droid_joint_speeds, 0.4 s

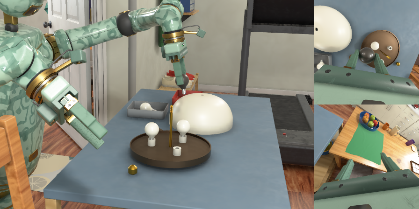R joints 138 92 -103 131 -141 86 -19, 510 -425 242, 78 -13 -62, 31 -77 56, 80. L joints 122 34 -91 88 -122 113 12, 595 175 219, 22 -1 -98, -8 -100 -1, 44. Torso joints 219. Base. Camera 739 -1119 526, -16 94 -29, 98 17 2

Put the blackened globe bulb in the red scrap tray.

[0.00, 0.00, 0.00, 0.00, 0.00, 0.00, 0.00, 0.27, 0.04, 0.69, 0.01, 0.39, -0.12, -0.20, -0.15, 0.63, 0.000, 0.000, 0.000, 0.000]
